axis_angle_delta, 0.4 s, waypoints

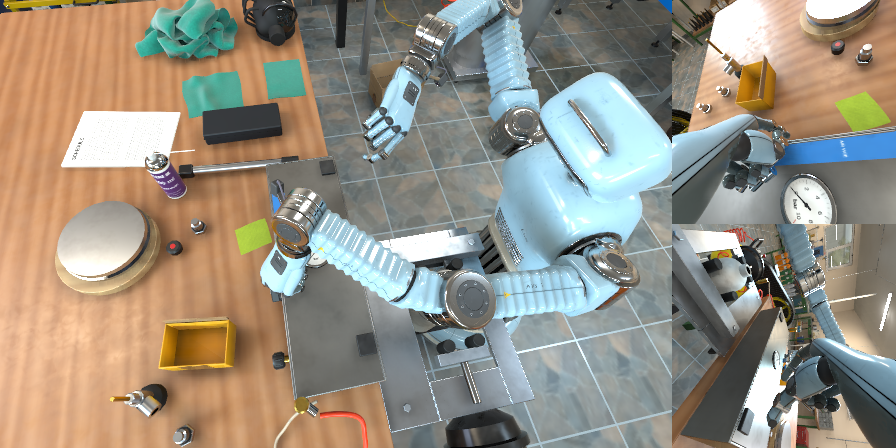R 486 -200 1027, 60 -22 -77, 30 95 -4, 29, tips 17 52 128, 16 126 127, 6 68 81, -9 63 71, -20 61 62. L 691 28 922, -53 -30 -79, -69 -39 61, 0, tips 35 -119 85, 35 -165 128, 6 -63 69, -9 -58 63, -21 -58 57. Camera 672 285 1630, -11 -44 -89, -98 19 3

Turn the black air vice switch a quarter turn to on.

right position: 0.0 0.1 0.0; rotation: -0.82 0.03 0.57 0.1; gripper: 2.9; thumb: -0.1 -0.1 0.0; index: 0.0 0.0 0.0; middle: 0.0 0.0 0.0; ring: 0.0 0.0 0.0; little: 0.1 0.0 0.0
left position: 0.0 1.7 0.3; rotation: 0.14 0.74 0.66 0.7; thumb: 0.0 0.0 0.0; index: -0.3 -0.3 -0.1; middle: 0.0 0.1 0.0; ring: 0.0 0.0 0.0; little: 0.0 0.0 0.0
